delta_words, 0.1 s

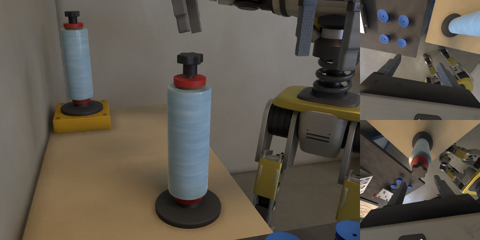R 19 70 665, 20 96 -19, 31 12 94, 71. L 204 89 488, 0 100 0, -22 0 97, 93. Base. Camera 470, 0 36 93, 100 0 0

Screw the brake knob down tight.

R up 11 away 2 tipaway 1 ccw 19 tipleft 7 open 1 L right 0 B500500500
